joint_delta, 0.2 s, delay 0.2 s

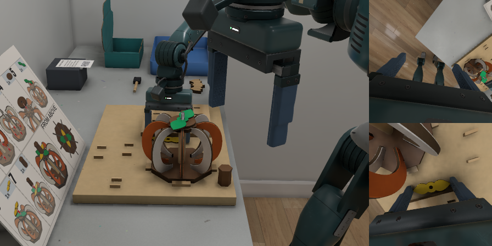R joints 51 85 -77 112 -100 60 -28, 355 -397 39, 8 11 -99, 83 -56 1, 88. L joints 111 22 -94 76 -72 99 -125, 512 94 338, 0 0 -100, 0 -100 0, 110. Torso joints 416. Base. Camera 820 475 563, -45 -77 -44, -87 50 2

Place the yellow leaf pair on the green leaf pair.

R508510510511510515499490 B500500500
